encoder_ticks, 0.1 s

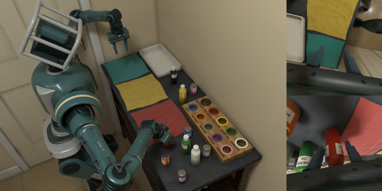R joints 47 83 -70 132 -125 51 -145, 390 -284 857, 45 19 -87, -39 92 0, 56. L joints 106 61 -85 119 -74 102 -29, 372 246 1056, 1 -1 -100, -100 -1 -1, 50. Torso joints 370. Base. Camera 89 -1001 1897, 21 69 -69, 92 -38 -11
2587,2996,1253,3552,621,2632,397,56,3253,2745,1085,3407,1207,3211,1715,50,370,0,0,2048

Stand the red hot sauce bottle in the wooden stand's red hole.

2587,2996,1253,3552,621,2632,397,54,3253,2745,1085,3407,1207,3211,1715,50,370,0,0,2048
